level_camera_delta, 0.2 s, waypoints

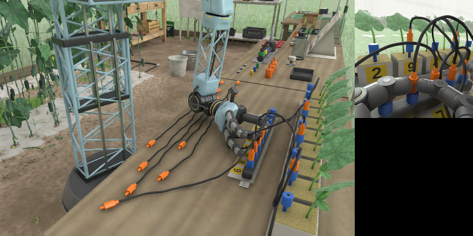R 259 429 747, 58 3 -81, -81 0 -58, 5, tips 0 -15 158, 30 95 176, 0 12 161, -30 95 176. Base. Camera 495, 0 45 89, 100 -1 0

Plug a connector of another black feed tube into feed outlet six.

R500514498501500501495t500521486i500500500m500467475r500500500 B500500500
